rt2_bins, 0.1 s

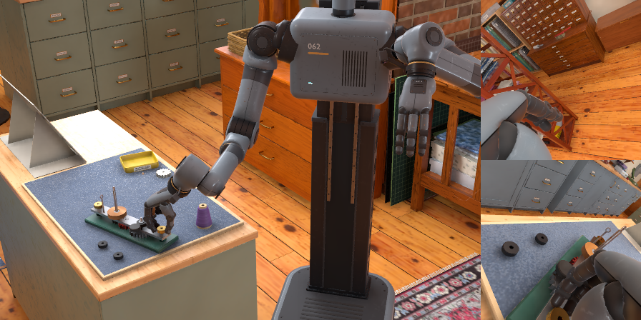R 503 -430 72, 1 1 -100, -18 -98 -1, 24, tips 17 26 123, 25 66 124, 6 67 124, -13 40 66. L 565 218 442, 0 1 -100, -100 1 0, 96, tips 17 13 122, 29 -106 123, 6 -107 125, -18 -107 121. Base. Camera 1977 252 1094, -85 -26 -45, -27 96 -3

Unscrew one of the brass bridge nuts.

0 128 128 128 128 127 126 242 128 130 128 128 127 128 128 127 128 128 127 129 128 128 128 128 128 128 0 128 128 128 128 128 128 128 128 128 128 128 128 128 128 128
